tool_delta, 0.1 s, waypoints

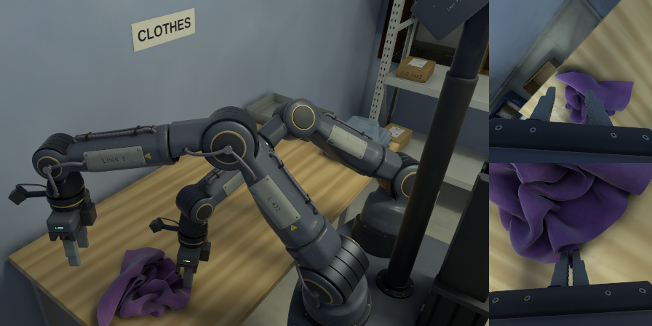R -111 819 723, -10 99 -10, 7 11 99, 5. L -320 646 640, 0 100 -5, -2 5 100, 45. Base. Camera 842, 2 55 84, 100 -3 0

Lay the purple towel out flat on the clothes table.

R497502491501501503501 L499501499500500501500 B500501500
